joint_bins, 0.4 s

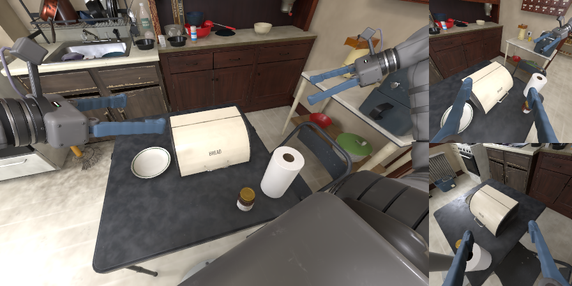R joints -23 62 68 100 -115 120 -82, 376 -587 1135, 63 45 -63, 60 -80 2, 124. L joints 72 39 -50 135 -129 74 4, 432 -35 1200, 37 -81 -45, -92 -39 -5, 124. Camera 89 -38 1426, 59 -33 -74, -49 -87 0

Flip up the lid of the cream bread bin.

127 125 123 140 126 124 130 224 124 139 136 130 140 125 120 255
